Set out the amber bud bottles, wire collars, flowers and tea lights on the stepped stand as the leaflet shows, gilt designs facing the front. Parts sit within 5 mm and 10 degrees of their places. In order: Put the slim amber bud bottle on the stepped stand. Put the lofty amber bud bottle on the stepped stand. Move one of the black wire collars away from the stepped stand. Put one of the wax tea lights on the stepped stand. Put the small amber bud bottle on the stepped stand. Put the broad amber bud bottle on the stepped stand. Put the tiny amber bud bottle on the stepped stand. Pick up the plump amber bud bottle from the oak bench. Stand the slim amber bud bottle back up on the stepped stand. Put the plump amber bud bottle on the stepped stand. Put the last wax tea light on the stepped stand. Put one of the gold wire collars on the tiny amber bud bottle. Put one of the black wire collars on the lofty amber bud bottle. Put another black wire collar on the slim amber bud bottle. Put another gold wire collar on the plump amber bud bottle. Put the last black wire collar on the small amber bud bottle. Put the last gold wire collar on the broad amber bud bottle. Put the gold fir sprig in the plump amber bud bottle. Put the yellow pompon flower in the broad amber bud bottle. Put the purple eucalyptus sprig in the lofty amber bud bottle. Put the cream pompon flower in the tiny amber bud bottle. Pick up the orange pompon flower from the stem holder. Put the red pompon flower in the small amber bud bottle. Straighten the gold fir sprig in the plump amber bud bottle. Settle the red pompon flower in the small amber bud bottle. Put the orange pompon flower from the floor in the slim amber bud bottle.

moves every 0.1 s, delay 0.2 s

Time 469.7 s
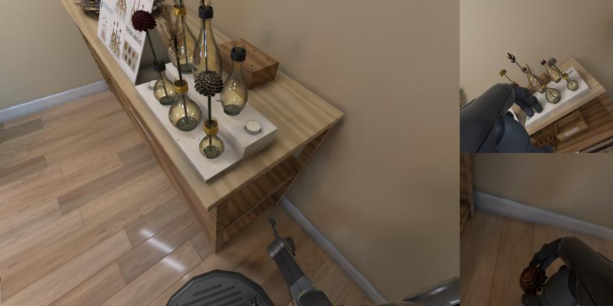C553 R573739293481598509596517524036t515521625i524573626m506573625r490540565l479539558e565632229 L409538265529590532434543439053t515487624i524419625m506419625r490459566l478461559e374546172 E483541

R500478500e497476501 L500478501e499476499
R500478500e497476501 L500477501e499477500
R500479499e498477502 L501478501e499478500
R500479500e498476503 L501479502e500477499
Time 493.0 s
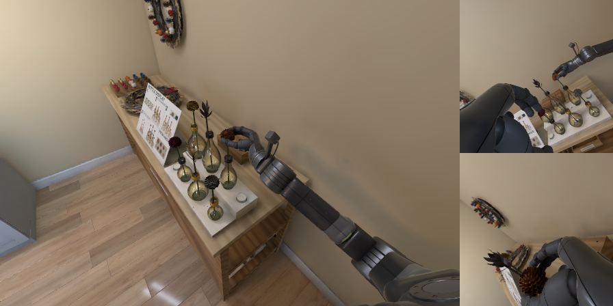C541 R500594374411509545545503589038t515519624i524572625m506573625r490540565l479539558e588619285 L401551291529591531434542438053t515487624i524419625m506419625r490459566l478461559e367553196 E483541

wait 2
R501499501
R500499501
R500499502499500500500
Rt500501500m500499500
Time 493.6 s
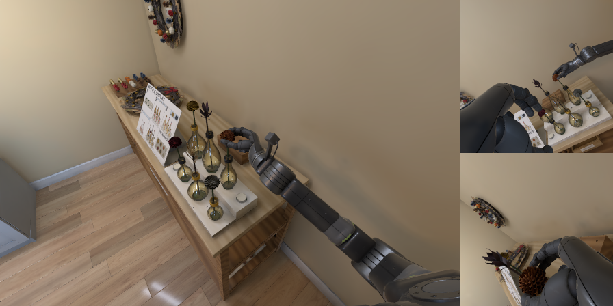C541 R500595374411509545545503589038t515519624i524572625m506573625r490540565l479539558e588619285 L401551291529591531434542438053t515487624i524419625m506419625r490459566l478461559e367553196 E483541

Rm500499500
R501500500t500499500i500501500m500501500
Rt500499500i500502500m500502500
Rt500498500i500503500m500503500
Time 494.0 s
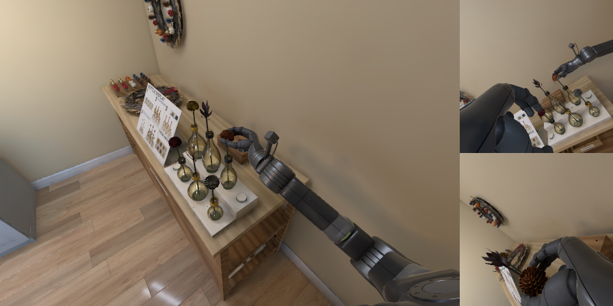C541 R500595375411510545545504589039t515519624i524573625m506574626r490540565l479539558e587619286 L401551291529591531434542438053t515487624i524419625m506419625r490459566l478461559e367553196 E483541

Rt500497500i500503500m500503500
Rt500494500i500506500m500506500
Rt500491500i500509500m500508500l500500501
Rt500493500r500500501
Rt500496500
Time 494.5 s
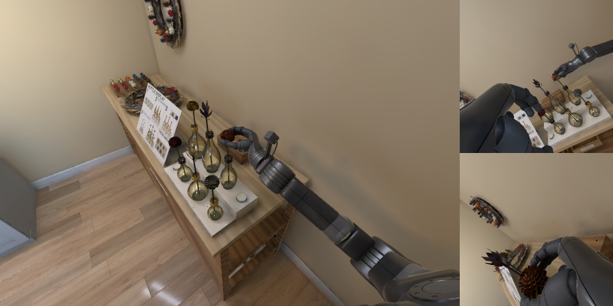C541 R500595375411510545545504589049t515514625i524578625m506579626r490540565l479539558e587619285 L401551291529591531434542438053t515487624i524419625m506419625r490459566l478461559e367553196 E483541

Rt500499500
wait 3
R501499499
R500499498
R500499498
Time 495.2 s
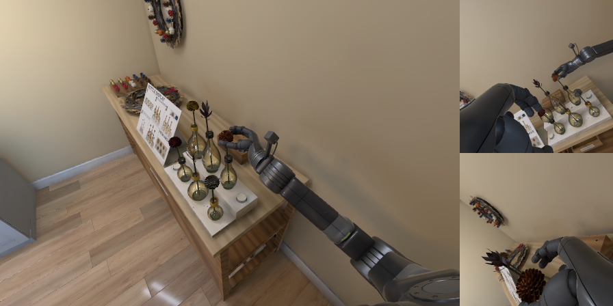C541 R500595375411510545545504589060t515509625i524584625m506584626r490540566l478539559e587619285 L401551291529591531434542438053t515487624i524419625m506419625r490459566l478461559e367553196 E483541

R500499498
hold
hold
hold
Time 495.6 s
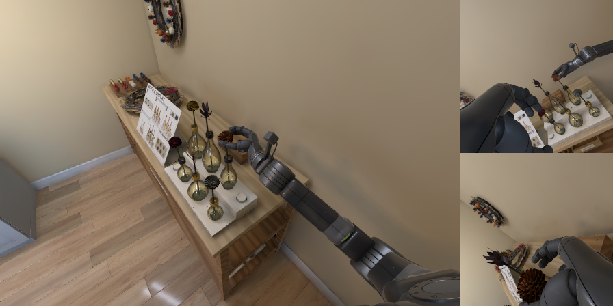C541 R499595374411510545545504589060t515509625i524584625m506584626r490540566l478539559e587620285 L401551291529591531434542438053t515487624i524419625m506419625r490459566l478461559e367553196 E483541

Rt500506500i500495500m500495500
Rt500510500
Rt500505500i500495500m500495500
Rt500504500i500495500m500495500
Ri499498500m500498500
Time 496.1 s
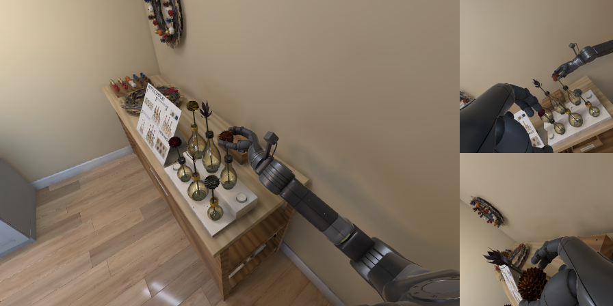C541 R499595374411510545545504589052t515513625i524580625m506580626r490540566l478539559e587620285 L401551291529591531434542438053t515487624i524419625m506419625r490459566l478461559e367553196 E483541

Rt501515497i499493499m500493498r500500498l501500499
Rt500503500i500498500m500498500r500501500l501500501
Rt501512498i500493499m500492498r500500499l500500499
Rt501522495i499488498m499485496r500500497l500500498
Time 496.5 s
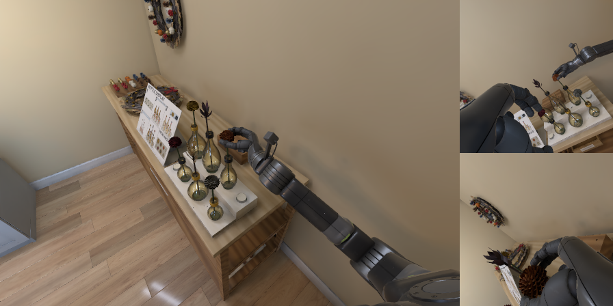C541 R499595374411510545545504589043t515518624i523576625m506577625r490540566l479539559e587620285 L401551291529591531434542438053t515487624i524419625m506419625r490459566l478461559e367553196 E483541

Rt502526493i499488497r500500497
R501499500t501521495i499490498m499488497r500500497l501501497
R501498500t501515497i499494499m500491498r500500497
R501497500t500510499i500496500m500493499l501501498
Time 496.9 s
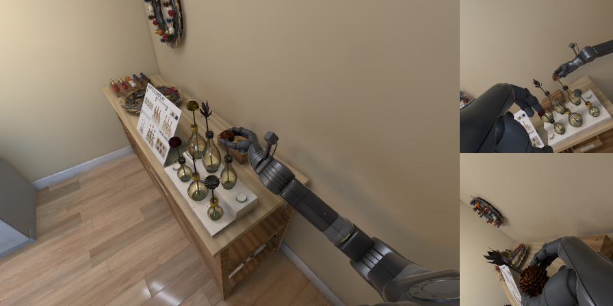C541 R499595374411510545545504589038t515520624i524572625m506575625r490540563l479539557e587620285 L401551291529591531434542438053t515487624i524419625m506419625r490459566l478461559e367553196 E483541

R501497500t500506499i500498500m500495499r500500497l500500498
Rt500504500i500499500m500497499l500500498
R501498500t500502500r500501498
Rt500501500i499500500m500498500
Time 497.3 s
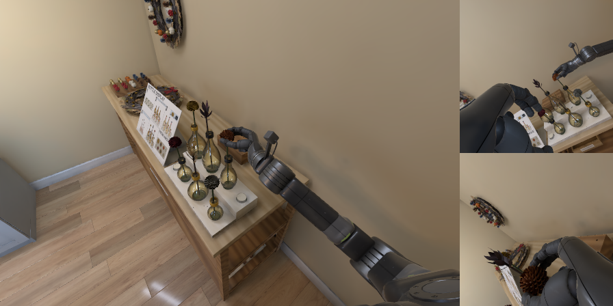C541 R499594374411510545545504589037t515521624i524572625m506574625r490540560l479541554e587619285 L401551291529591531434542438053t515487624i524419625m506419625r490459566l478461559e367553196 E483541

Ri500501500m500499500r500501501l500500501
Rt500501500r500500502l500500502
Rr500500503l500499503
R502500501t500500499r500500503
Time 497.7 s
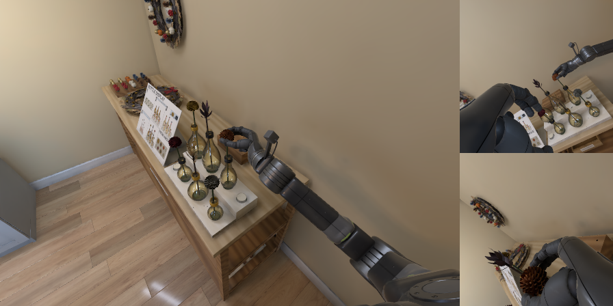C541 R499594374411510545545504589038t515520624i523573625m506574626r490541559l479540553e587619286 L401551291529591531434542438053t515487624i524419625m506419625r490459566l478461559e367553196 E483541

R502500501499500500500r500500503l501499502
R502500502m500499500l501500502
R502499502498500501500
R502499503t500501501r500500501l500500501
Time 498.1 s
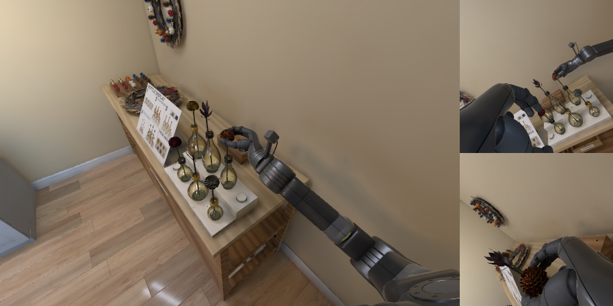C541 R499594374411510545545505589039t515519624i523573625m506574625r490541562l479539556e587619286 L401551291529591531434542438053t515487624i524419625m506419625r490459566l478461559e367553196 E483541

R502499503498500501500
Rt500502500
R502500501499500501500i500499500m500498499r500500499l500500499
R501501501t500502500
